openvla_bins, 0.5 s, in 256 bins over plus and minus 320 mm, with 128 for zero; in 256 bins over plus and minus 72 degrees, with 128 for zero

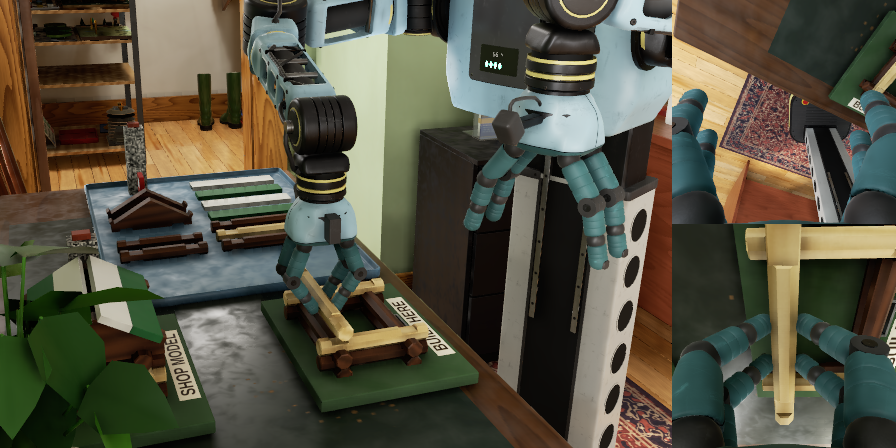R -20 91 1031, -2 93 36, 94 -10 32, 14, tips 19 -15 131, 19 15 131, -19 15 130, -19 -15 130. L 194 6 770, -1 94 35, -72 -25 64, 112, tips 19 66 131, 19 -66 131, -19 -66 131, -19 66 131. Base. Camera 527, 1 -94 -35

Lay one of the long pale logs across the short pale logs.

128 130 130 128 128 128 0 128 128 128 128 128 128 128 128 128 128 128 128 128 128 128 128 128 128 255 128 128 128 128 128 128 128 128 128 128 128 128 128 128 128
